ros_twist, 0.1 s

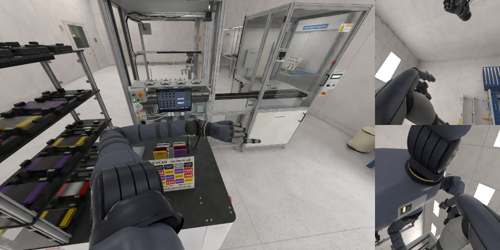R 227 -143 392, -14 98 -15, -59 4 80, 70, tips 15 -12 123, 15 101 125, 6 43 74, -10 40 66, -21 39 60. L 475 256 374, 85 -49 -19, 33 78 -54, 72, tips 15 12 123, 15 -106 123, 6 -44 74, -10 -41 66, -22 -39 59. Base. Head 57 34. Camera 98 74 680, 45 69 -57, 84 -54 0

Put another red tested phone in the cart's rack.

right_twist: {linear: {x: 0.000, y: 0.000, z: 0.000}, angular: {x: 0.00, y: 0.00, z: 0.00}}
right_gripper: {position: 0.070}
right_thumb: {thumb_x: 0.000, thumb_y: 0.000, thumb_z: 0.000}
right_index: {index_x: 0.000, index_y: 0.000, index_z: 0.000}
right_middle: {middle_x: 0.000, middle_y: 0.000, middle_z: 0.000}
right_ring: {ring_x: 0.000, ring_y: 0.000, ring_z: 0.000}
right_little: {little_x: 0.000, little_y: 0.000, little_z: 0.000}
left_twist: {linear: {x: 0.033, y: 0.035, z: 0.008}, angular: {x: -0.14, y: 0.57, z: -0.40}}
left_gripper: {position: 0.072}
left_thumb: {thumb_x: 0.000, thumb_y: 0.000, thumb_z: 0.000}
left_index: {index_x: 0.000, index_y: 0.000, index_z: 0.000}
left_middle: {middle_x: 0.000, middle_y: 0.000, middle_z: 0.000}
left_ring: {ring_x: 0.000, ring_y: 0.000, ring_z: 0.000}
left_little: {little_x: 0.000, little_y: 0.000, little_z: 0.000}
cmd_vel: {linear: {x: 0.000, y: 0.000}, angular: {z: 0.00}}
head: {pan: 0.00, tilt: 0.00}
